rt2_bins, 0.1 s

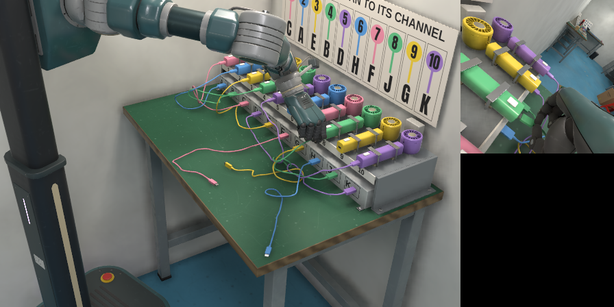R 421 -487 111, 4 -4 -100, -22 -97 3, 0, tips 17 39 107, 19 52 109, 6 46 62, -10 44 56, -22 42 51. Base. Camera -665 -1125 892, 64 54 -55, 65 -76 0

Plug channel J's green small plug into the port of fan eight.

0 127 129 128 128 128 128 255 128 128 128 128 128 128 128 128 128 128 128 128 128 128 128 128 128 128
